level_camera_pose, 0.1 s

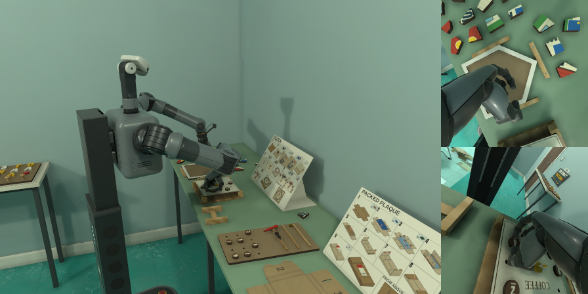R -54 788 1604, -3 100 0, -100 -3 0, 10, tips 16 28 108, 25 64 109, 6 45 63, -14 43 56. L -73 722 1951, 41 71 -58, 27 -70 -66, 14, tips 17 -25 107, 26 -68 109, 6 -44 74, -13 -40 67. Base. Camera 830, -1 32 95, 100 2 0
R486697651497600500400497500010t500500500i500500500m500500500r500500500 L482681738541571442527430434014t500500500i500500500m500500500r500500500 B500500500

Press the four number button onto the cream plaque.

R487698651497600500400497500000t502510497i499491496 Li500501500
